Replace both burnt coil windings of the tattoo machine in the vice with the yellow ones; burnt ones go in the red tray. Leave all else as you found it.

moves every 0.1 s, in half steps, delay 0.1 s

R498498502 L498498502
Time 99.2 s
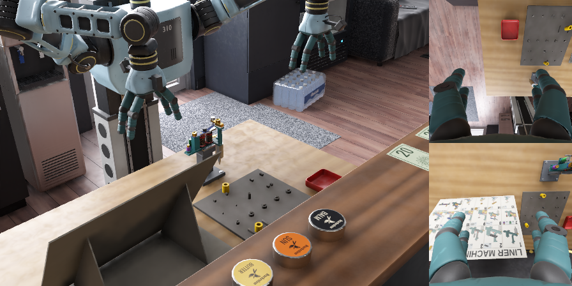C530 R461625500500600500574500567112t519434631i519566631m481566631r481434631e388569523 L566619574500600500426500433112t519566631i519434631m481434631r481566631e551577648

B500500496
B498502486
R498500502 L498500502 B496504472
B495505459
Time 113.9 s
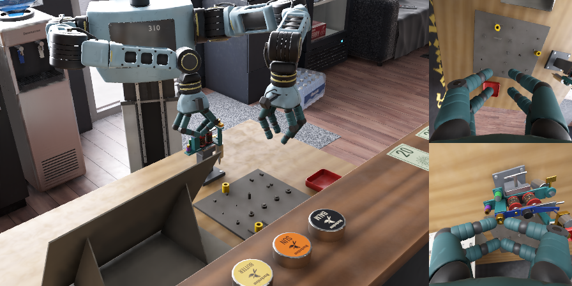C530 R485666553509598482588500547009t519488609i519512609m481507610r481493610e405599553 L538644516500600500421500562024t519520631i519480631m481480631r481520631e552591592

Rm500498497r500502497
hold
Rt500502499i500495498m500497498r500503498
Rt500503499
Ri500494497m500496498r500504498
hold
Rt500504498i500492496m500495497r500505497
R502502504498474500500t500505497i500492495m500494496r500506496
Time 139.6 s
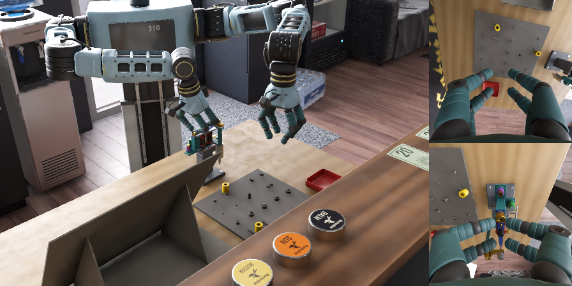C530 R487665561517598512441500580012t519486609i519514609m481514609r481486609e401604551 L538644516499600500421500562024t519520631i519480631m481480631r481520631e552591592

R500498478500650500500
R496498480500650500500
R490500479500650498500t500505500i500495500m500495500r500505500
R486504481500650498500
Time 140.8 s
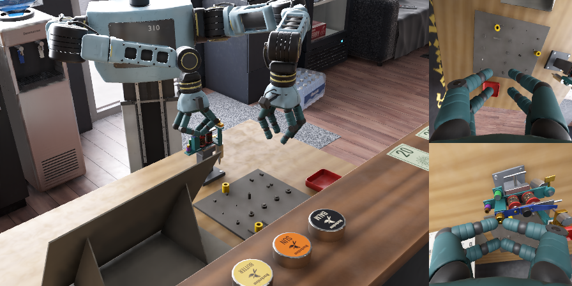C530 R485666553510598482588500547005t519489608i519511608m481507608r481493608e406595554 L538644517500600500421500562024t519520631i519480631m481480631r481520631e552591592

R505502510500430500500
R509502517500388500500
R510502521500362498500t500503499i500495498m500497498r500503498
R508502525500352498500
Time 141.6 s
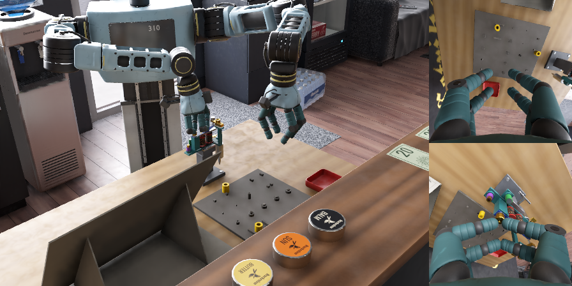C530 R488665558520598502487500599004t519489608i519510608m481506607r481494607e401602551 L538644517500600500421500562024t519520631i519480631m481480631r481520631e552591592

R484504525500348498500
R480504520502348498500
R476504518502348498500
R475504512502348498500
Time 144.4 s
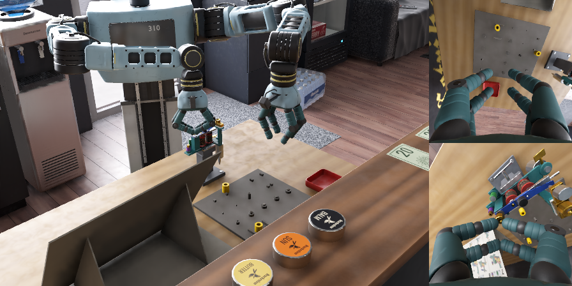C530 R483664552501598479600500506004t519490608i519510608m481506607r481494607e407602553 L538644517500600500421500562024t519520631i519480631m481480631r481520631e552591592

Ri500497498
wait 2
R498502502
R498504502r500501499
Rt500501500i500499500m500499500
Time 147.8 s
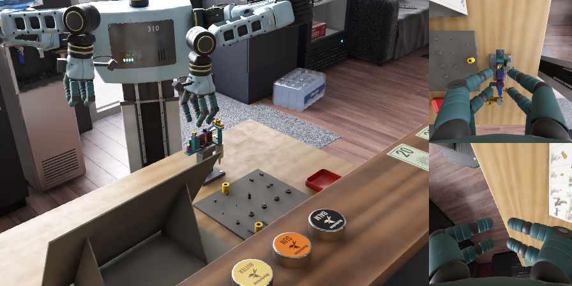C530 R412629531481598492540500408019t519483609i519517609m481517609r481483609e351585562 L486656561493600494433500574024t519520631i519480631m481480631r481520631e556589600

hold
hold
hold
hold
hold
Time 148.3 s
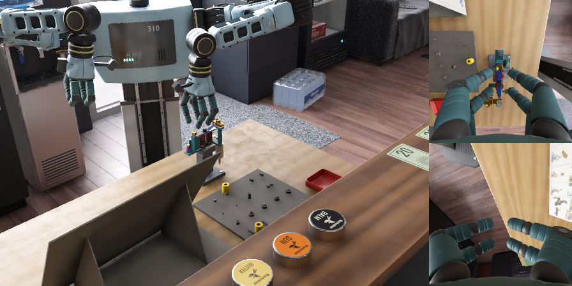C530 R412629531481598492540500408019t519483609i519517609m481517609r481483609e351584562 L486656561493600494433500574024t519520631i519480631m481480631r481520631e557589600

hold
R502498504 L502500502
L502500500
hold
R500500502
hold
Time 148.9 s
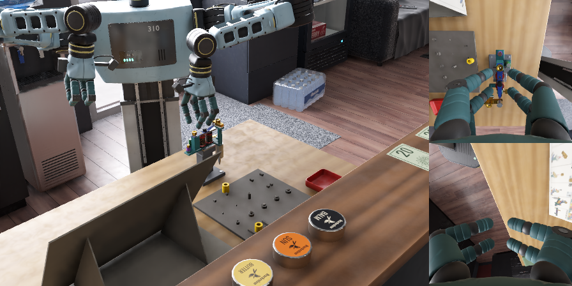C530 R412629531481598492540500408019t519483609i519517609m481517609r481483609e351584562 L486656561493600494433500574024t519520631i519480631m481480631r481520631e557589600

hold
L500508502
L500516502
L500526502
L502528502500500498500
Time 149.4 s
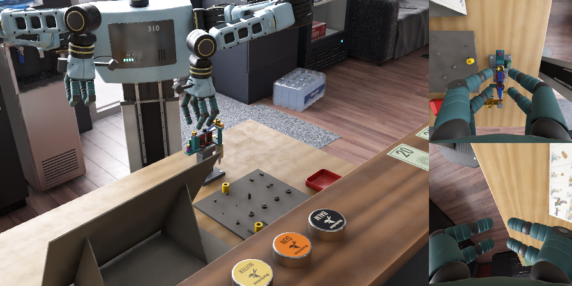C530 R412629531481598492540500408019t519483609i519517609m481517609r481483609e351584562 L486657561493600494433500574024t519520631i519480631m481480631r481520631e557590600

L502528502
L500526502t500495500i500506500m500506500r500494500
L500518502
L500510502t500495500i500506500m500506500r500494500
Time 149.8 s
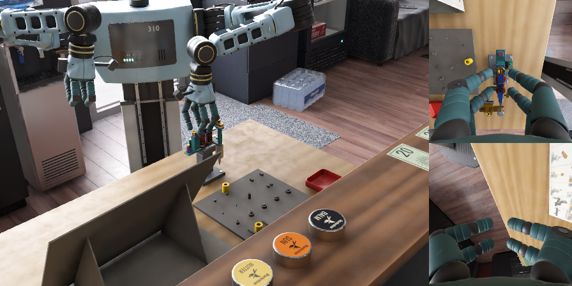C530 R412629531481598492540500408019t519483609i519517609m481517609r481483609e351584562 L486662561494600494433500574020t519518631i519482631m481482631r481518631e556592598

Lt500495500i500506500m500506500r500494500
Lt500495500i500506500m500506500r500494500
Lt500495500i500506500m500506500r500494500
Lt500498499i500504499m500503499r500497499
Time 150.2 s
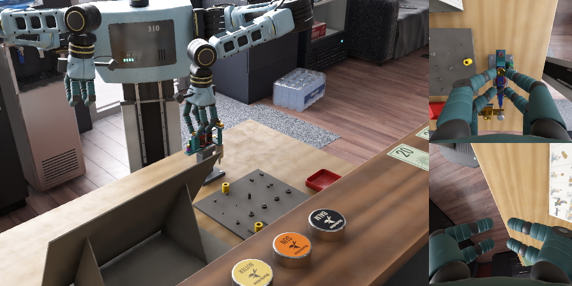C530 R412629531481598492540500408019t519483609i519517609m481517609r481483609e351584562 L486663561493600494433500574011t519514632i519487632m481487632r481513632e556592598

Lt500495497i500509496m500508496r500492496
Lt500492496i500514493m500512494r500487494
Lt500491496i500515493m500514493r500486493
Lm500513494
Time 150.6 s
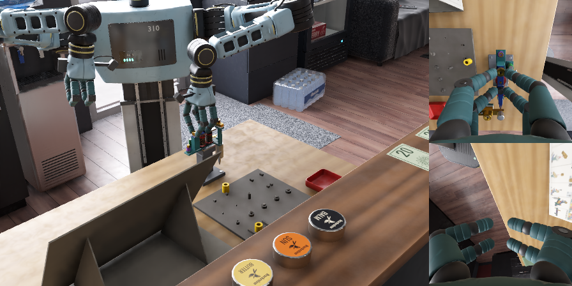C530 R412629531481598492540500408019t519483609i519517609m481517609r481483609e351584562 L486663561494600494433500574009t519513631i519488631m481489631r481512631e556592598

Li500513494r500487494
hold
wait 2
L500496502
L500494502
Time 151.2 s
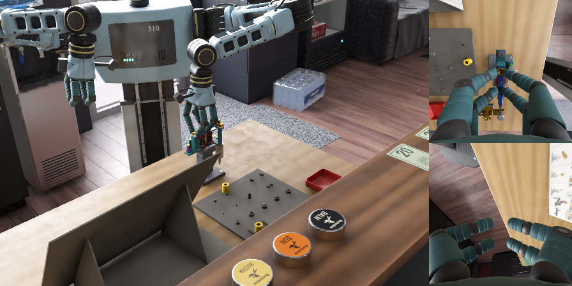C530 R412629531481598492540500408019t519483609i519517609m481517609r481483609e351584562 L486663561494600494433500574008t519513631i519488631m481489631r481512631e556592598

Le498490500
L498494502500494500500
L498496504502488498500
L496496504504484496500
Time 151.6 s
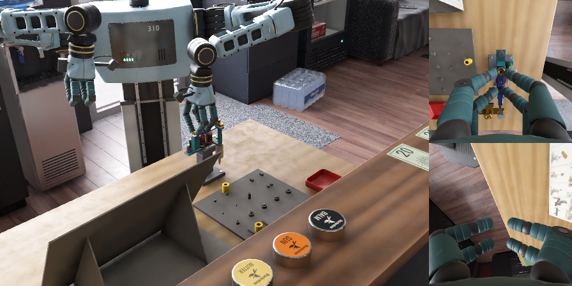C530 R412629531481598492540500408019t519483609i519517609m481517609r481483609e351584562 L486663561493600494433500574008t519513631i519488631m481489631r481512631e556591599

L496496504505482494500
L496496504505476494500
L496498504502472496500
L496498504502478498500
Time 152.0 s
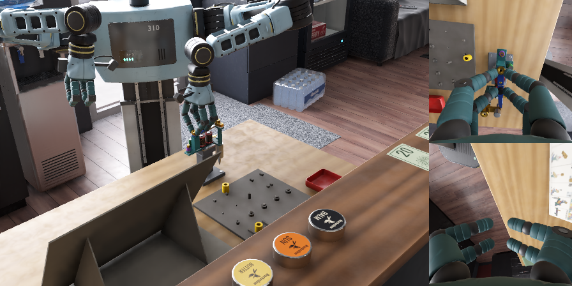C530 R412629531481598492540500408019t519483609i519517609m481517609r481483609e351584562 L486662561496600496426500567007t519512630i519489631m481489631r481512631e555590597

L498498504500486500500
hold
hold
hold
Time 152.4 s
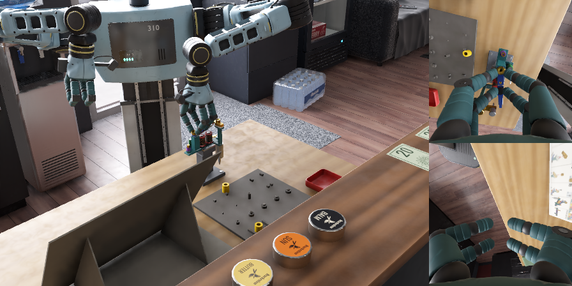C530 R412629531481598492540500408019t519483609i519517609m481517609r481483609e351584562 L486662562497600496419500559007t519512630i519489631m481489631r481512631e554589596

hold
hold
hold
L498500502500490500500
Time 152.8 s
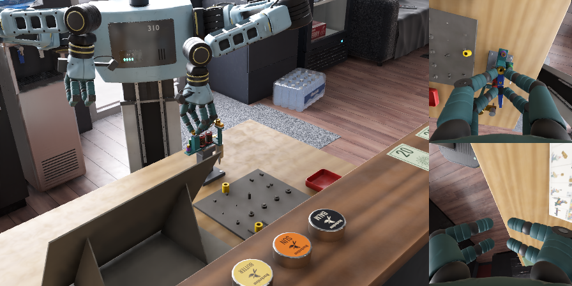C530 R412629531481598492540500408019t519483609i519517609m481517609r481483609e351584562 L486662562497600496419500559007t519512630i519489631m481489631r481512631e554589596

L496500504502476500500
L493500505502456500500
L491500507502438498500
L487500507502422498500e485486487
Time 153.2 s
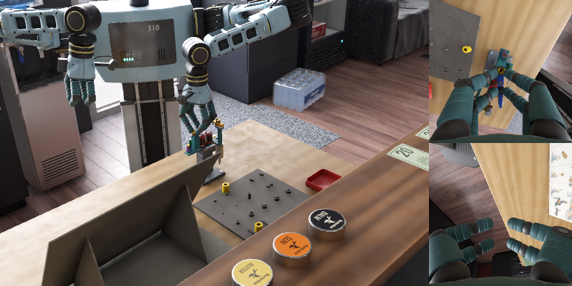C530 R412629531481598492540500408019t519483609i519517609m481517609r481483609e351584562 L485662562498600497411500546007t519512630i519489631m481489631r481512631e554589596

L484500505500408498500e479482482
L484500503500400500500e479482484
L482500502500396500500e478484482
L482500500500396500500e478484482
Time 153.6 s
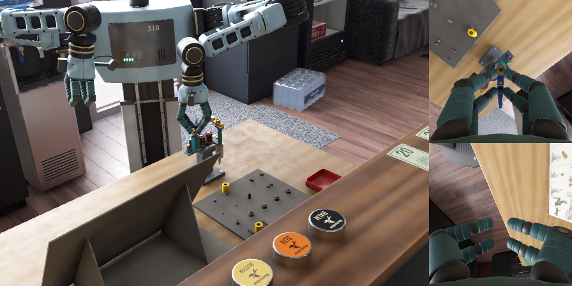C530 R412629531481598492540500408019t519483609i519517609m481517609r481483609e351584562 L482662562501600497400500491007t519512630i519489631m481489631r481512631e550586593

L482500496500396500500e476486480
L484500495500396500500e476486482
L487500493500394500500e477486484
L487500489500394500500e477488484
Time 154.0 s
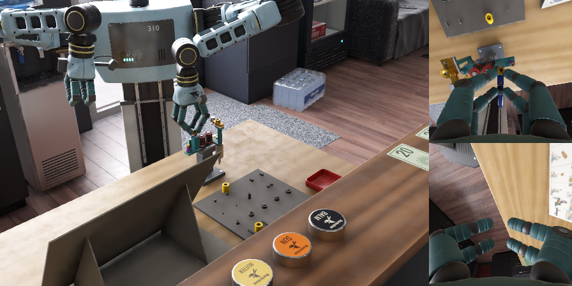C530 R412629531481598492540500408019t519483609i519517609m481517609r481483609e351584562 L480662561502600497422500437007t519512630i519489631m481489631r481512631e546584590

L489502487500394500500e479488486
L491502487500394500500
L493502487500396500500
L495500486500396500500
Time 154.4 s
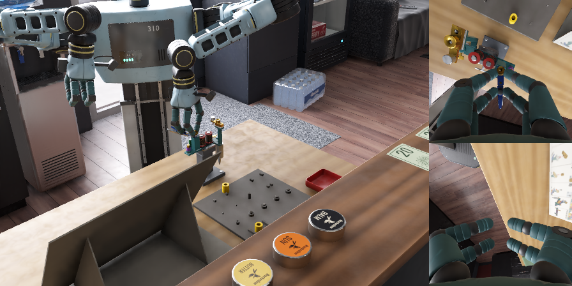C530 R412629531481598492540500408019t519483609i519517609m481517609r481483609e351584562 L478662560504600499463501407007t519512630i519489631m481489631r481512631e543582588

L499500484500396500500
L501502484498394500500
L505502484498394500500e490488497
L507502485500396500500e492486499
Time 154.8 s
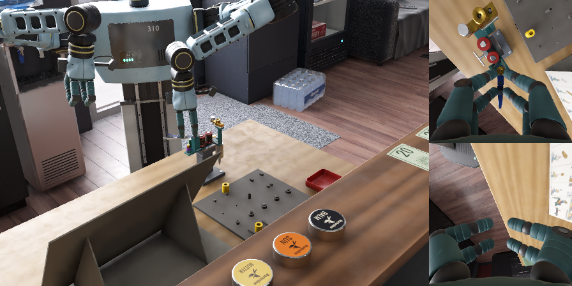C530 R412629531481598492540500408019t519483609i519517609m481517609r481483609e351584562 L478663556504600501528500404007t519512630i519489631m481489631r481512631e541581587

L509502487500396500500
L511502487500396502500
L513502489498396502500
L515502493498404502500
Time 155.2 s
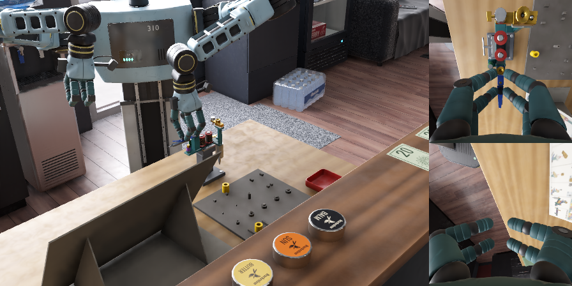C530 R412629531481598492540500408019t519483609i519517609m481517609r481483609e351584562 L480663554502600503576500435007t518512630i519488631m481489631r481512631e540579587

L514502495498414502500
L512504497498432500500
L510504501498450500500
L504504502500480500500t500494498m500513494r500486494
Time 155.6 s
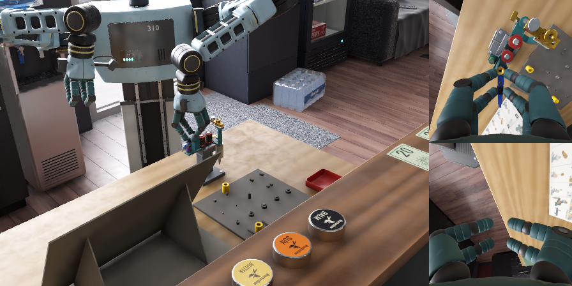C530 R412629531481598492540500408019t519483609i519517609m481517609r481483609e351584562 L481663553501600503596500472007t518511630i519488631m481489631r481512631e541578588

L500502504502508500500
L496504504502534500500
L493504505502552498500
L491504507502562498500e489504489
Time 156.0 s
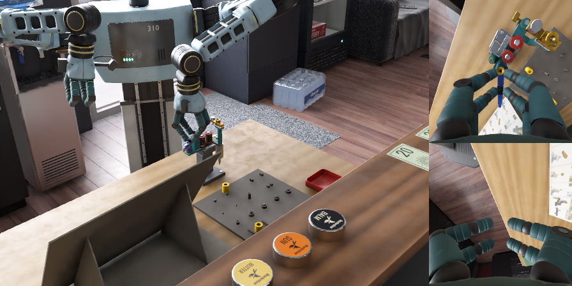C530 R412629531481598492540500408019t519483609i519517609m481517609r481483609e351584562 L481663553501600504593500463007t518512630i519488631m481489631r481512631e541578588

L491502509502566498500
L493502507502558498500
L495502508502548498500
L497502506507532495500
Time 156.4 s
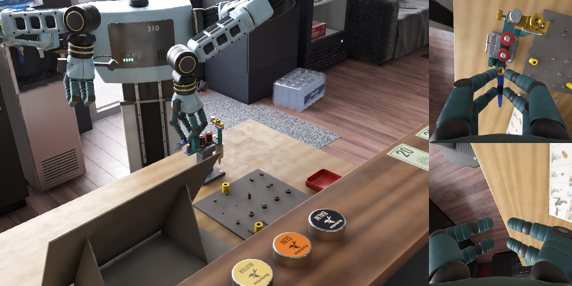C530 R412629531481598492540500408019t519483609i519517609m481517609r481483609e351584562 L479663554504600505577500436007t518512630i519489631m481489631r481512631e539579586

L498500504511518491500
L500498502513508487500
L500498502513504487500
L502498502509502491500
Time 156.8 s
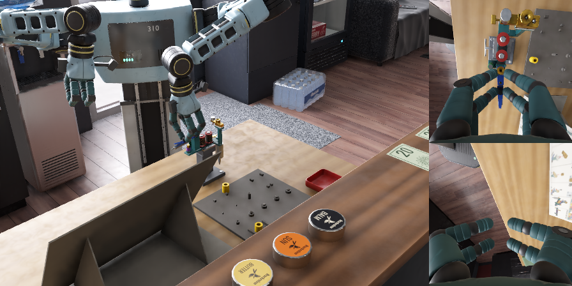C530 R412629531481598492540500408019t519483609i519517609m481517609r481483609e351584562 L479663554509599510572500431007t518512630i519489631m481489631r481511631e536579584

hold
hold
hold
hold
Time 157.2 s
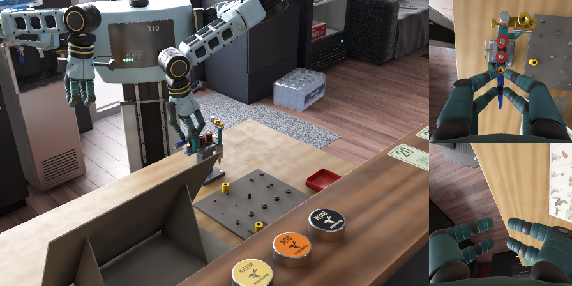C530 R412629531481598492540500408019t519483609i519517609m481517609r481483609e351584562 L479663554512598513572500430007t518512630i519489631m481489631r481511631e534579582

L502500502493490505500
L502500500487478511500
L506500499483460513500
L510500499485448513500
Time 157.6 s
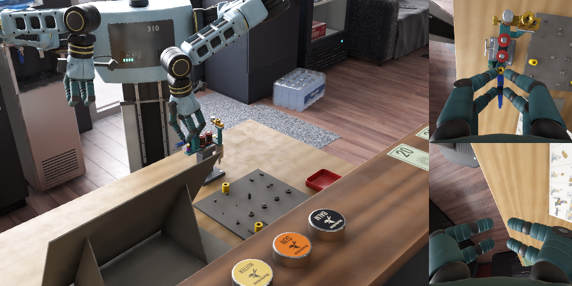C530 R412629531481598492540500408019t519483609i519517609m481517609r481483609e351584562 L479663554507599509578500438007t518512630i519489631m481489631r481512631e537579585

L510502499485438509500
L510502499487438507500
L510502499490444505500
L508504501492458503500
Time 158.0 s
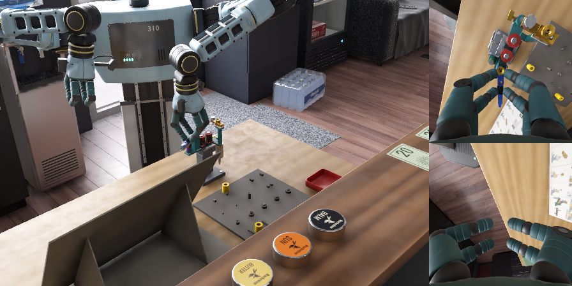C530 R412629531481598492540500408019t519483609i519517609m481517609r481483609e351584562 L481663553501600503593500463007t518512630i519489631m481489631r481512631e540578588

L504504502496482502500
L500504504500508500500
L496504504502532500500
L493504505502550498500e493504489
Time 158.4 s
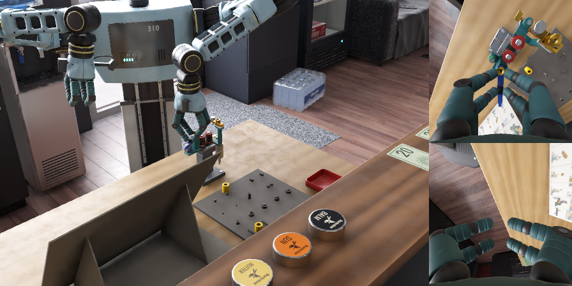C530 R412629531481598492540500408019t519483609i519517609m481517609r481483609e351584562 L481663553500600501595500469007t518512630i519489631m481489631r481512631e541578589

L491504507502562498500
L491502509502564498500
L493502507502558498500
L495502508502546498500
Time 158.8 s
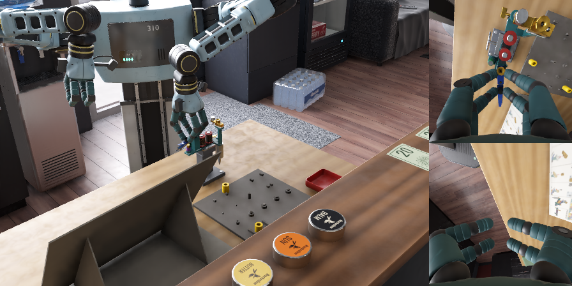C530 R412629531481598492540500408019t519483609i519517609m481517609r481483609e351584562 L480663554502600502580500440007t518512630i519489631m481489631r481512631e540578587

L497502506509530493500i500511496m500514494
L498500502515516487500
L498498502518508483500
L498498500515504485500
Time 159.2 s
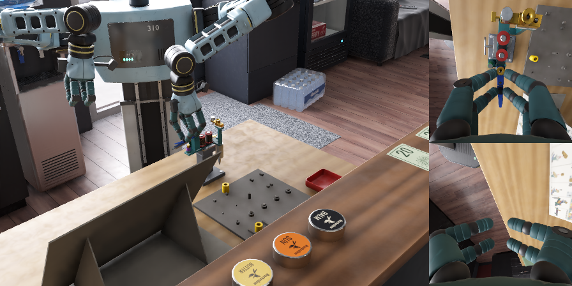C530 R412629531481598492540500408019t519483609i519517609m481517609r481483609e351584562 L479663554508599509572500431008t518512630i519488631m481489631r481512631e536579584

hold
hold
L502498504502500498500
hold
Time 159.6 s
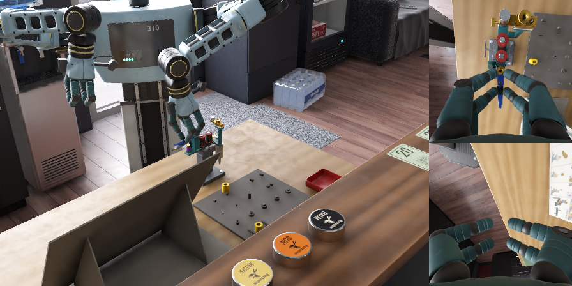C530 R412629531481598492540500408019t519483609i519517609m481517609r481483609e351584562 L479663554512598512572500430007t518512630i519488631m481489631r481511631e534579582

hold
hold
L502498500491490507500
L504500500485478513500
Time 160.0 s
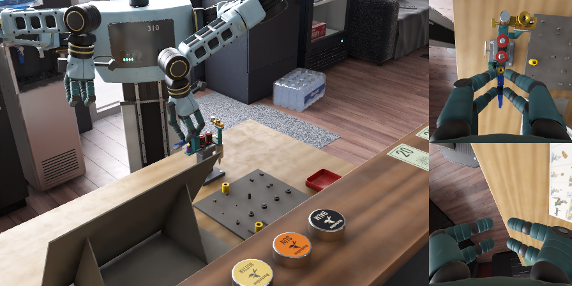C530 R412629531481598492540500408019t519483609i519517609m481517609r481483609e351584562 L479663554512599512572500431007t518512630i519488631m481489631r481511631e534579582

L508500499483460515500
L510500499483448513500
L510502497485438509500
L510502499485436507500e516486523
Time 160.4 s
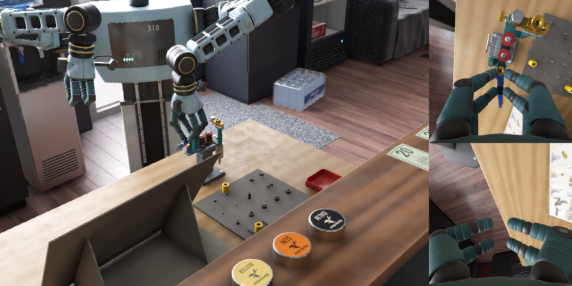C530 R412629531481598492540500408019t519483609i519517609m481517609r481483609e351584562 L480663554503600505585500447007t518512630i519488631m481489631r481512631e539578586

L510504499488444505500
L508504501490458503500
L504504502494482501500
L500502504498508502500
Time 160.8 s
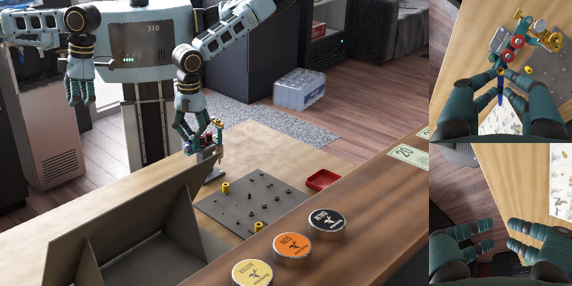C530 R412629531481598492540500408019t519483609i519517609m481517609r481483609e351584562 L481663553500600499597500474007t518512630i519488631m481489631r481512631e541576589

L495502506502534500500
L493502505502552498500
L491502507502562498500
L491504507502564498500i499512495m499514493r499485493
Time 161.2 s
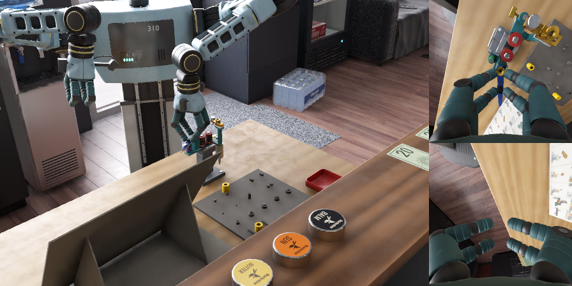C530 R412629531481598492540500408019t519483609i519517609m481517609r481483609e351584562 L480663553500600500589500455008t518512630i519488631m481489631r481512631e541577589

L493502507502558498500
L495502508504546496500
L497500506511530491500
L498498502518516483500
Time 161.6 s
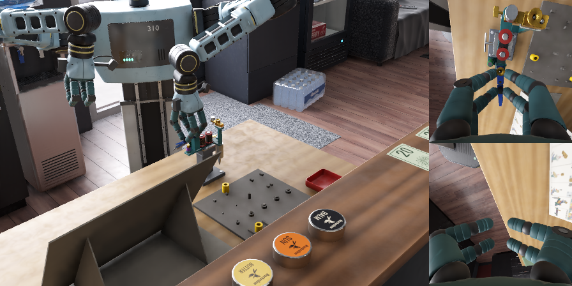C530 R412629531481598492540500408019t519483609i519517609m481517609r481483609e351584562 L479663554501600502575500434008t518512630i519488631m481489631r481511631e541578588

L498498502520508482500
L498496502518504483500
L500496502
hold
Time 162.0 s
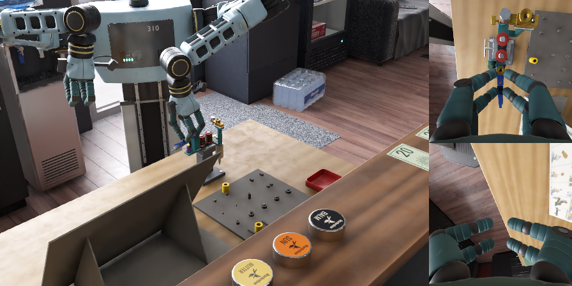C530 R412629531481598492540500408019t519483609i519517609m481517609r481483609e351584562 L479663554511599512572500430007t518512630i519488631m481489631r481511631e534579583

hold
hold
hold
hold
L498500502
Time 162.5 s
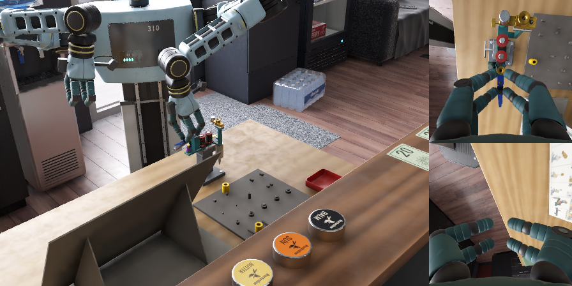C530 R412629531481598492540500408019t519483609i519517609m481517609r481483609e351584562 L479663554512598513571500430007t518512630i519488631m481489631r481511631e534579582

L498502502
hold
L500504502
L500504502
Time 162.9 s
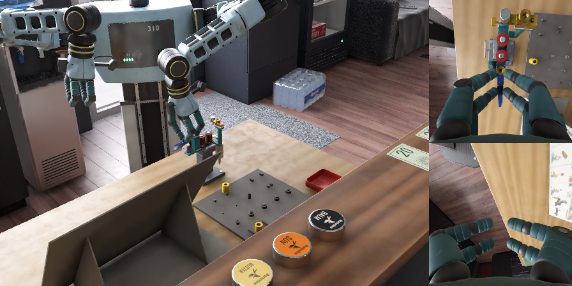C530 R412629531481598492540500408019t519483609i519517609m481517609r481483609e351584562 L479663554512598512571500430007t518512630i519488631m481489631r481511631e533579582

hold
hold
hold
hold
